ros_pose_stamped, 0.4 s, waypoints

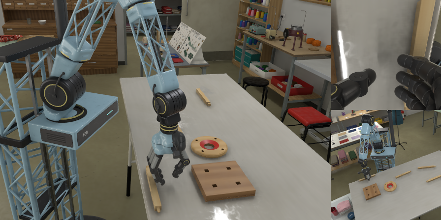R 518 -80 1002, 1 0 -100, -87 -50 -1, 32, tips 0 -29 176, 30 27 178, 0 27 178, -30 27 178. Camera 777 -945 1683, -27 86 -43, 95 32 3
pose: {position: {x: 0.5178, y: -0.0796, z: 1.0020}, orientation: {x: -0.866, y: 0.499, z: -0.004, w: 0.005}}
gripper: {position: 0.0324}
thumb: {thumb_x: 0.0000, thumb_y: -0.0285, thumb_z: 0.1758}
index: {index_x: 0.0303, index_y: 0.0268, index_z: 0.1781}
middle: {middle_x: 0.0000, middle_y: 0.0272, middle_z: 0.1781}
ring: {ring_x: -0.0303, ring_y: 0.0272, ring_z: 0.1781}

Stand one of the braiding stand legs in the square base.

pose: {position: {x: 0.4729, y: -0.1053, z: 1.0362}, orientation: {x: -0.867, y: 0.499, z: -0.003, w: 0.002}}
gripper: {position: 0.0493}
thumb: {thumb_x: 0.0000, thumb_y: -0.0375, thumb_z: 0.1758}
index: {index_x: 0.0303, index_y: 0.0358, index_z: 0.1781}
middle: {middle_x: 0.0000, middle_y: 0.0344, middle_z: 0.1781}
ring: {ring_x: -0.0303, ring_y: 0.0345, ring_z: 0.1780}
